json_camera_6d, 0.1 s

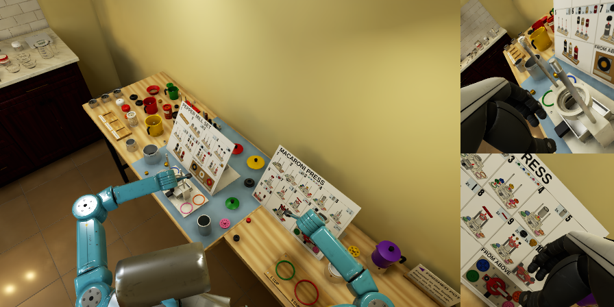R 324 290 1108, 0 67 74, 76 -48 43, 27, tips 15 26 125, 24 68 126, 6 68 126. L -271 147 1283, 7 62 79, 59 61 -53, 29, tips 15 -25 125, 24 -69 125, 6 -68 125. Base. Camera 1199, 0 -67 -75
{"right": {"position": [0.324, 0.290, 1.108], "rotation": [-0.647, -0.567, 0.511, 0.763, -0.483, 0.429], "gripper": 0.027, "thumb": [0.015, 0.026, 0.125], "index": [0.024, 0.068, 0.126], "middle": [0.006, 0.068, 0.126]}, "left": {"position": [-0.271, 0.147, 1.283], "rotation": [0.801, -0.502, 0.326, 0.594, 0.608, -0.526], "gripper": 0.029, "thumb": [0.015, -0.025, 0.125], "index": [0.024, -0.069, 0.125], "middle": [0.006, -0.068, 0.125]}, "base": [0.000, 0.000, 0.000]}

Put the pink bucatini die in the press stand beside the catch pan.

{"right": {"position": [0.324, 0.290, 1.108], "rotation": [-0.647, -0.567, 0.510, 0.763, -0.484, 0.429], "gripper": 0.027, "thumb": [0.015, 0.026, 0.125], "index": [0.024, 0.068, 0.126], "middle": [0.006, 0.068, 0.126]}, "left": {"position": [-0.237, 0.164, 1.246], "rotation": [0.846, -0.444, 0.294, 0.529, 0.638, -0.560], "gripper": 0.029, "thumb": [0.015, -0.025, 0.125], "index": [0.023, -0.069, 0.125], "middle": [0.006, -0.069, 0.125]}, "base": [0.000, 0.000, 0.000]}
